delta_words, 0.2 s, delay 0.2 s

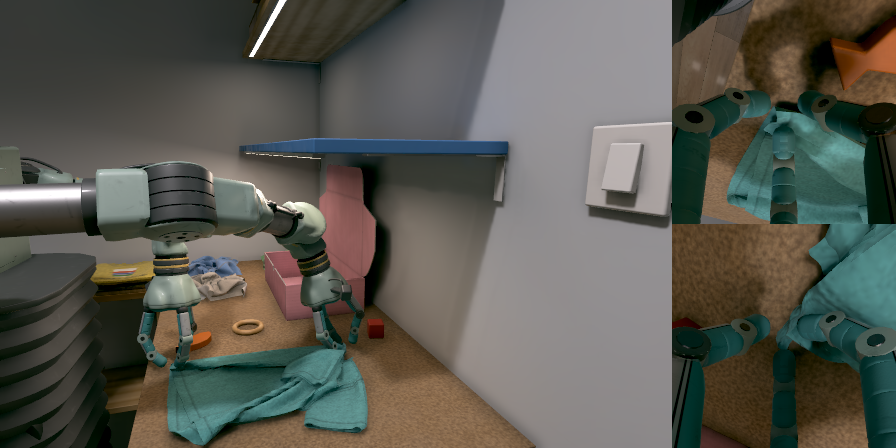R 13 364 769, 33 94 0, -94 33 -2, 24, tips 0 -20 147, 18 10 146, -17 10 147. L -287 365 697, 4 98 -17, 26 15 95, 24, tips 0 20 147, 17 -10 147, -17 -10 147. Base. Camera 385, 0 17 99, 100 -1 0

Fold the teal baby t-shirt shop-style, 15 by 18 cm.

R up 1 near 1 tipaway 0 open 15t500496500i511508502m496502500 L up 3 tipaway 0 open 8t500504500i504498500m496498500 B500500500
